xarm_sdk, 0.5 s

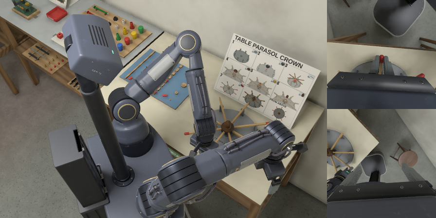R 404 -262 331, 0 0 -100, -15 -99 0, 110. L 315 5 64, 0 0 -100, -51 86 0, 12. Base. Camera 3 -648 1364, 15 59 -80, 94 -34 -8
right.set_servo_cartesian([403.6, -262.2, 331.3, -179.8, 0.1, -8.8])
right.set_gripper_position(850)
left.set_servo_cartesian([315.4, 5.3, 64.2, 180.0, -0.3, -149.4])
left.set_gripper_position(89)
base.move(0.0, 0.0, 0.0)

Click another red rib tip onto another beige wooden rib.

right.set_servo_cartesian([403.8, -262.0, 331.3, -179.8, 0.1, -8.8])
left.set_servo_cartesian([315.5, 5.7, 64.1, 179.9, 0.3, -149.4])
left.set_gripper_position(205)
base.move(-0.1, 0.0, 0.0)
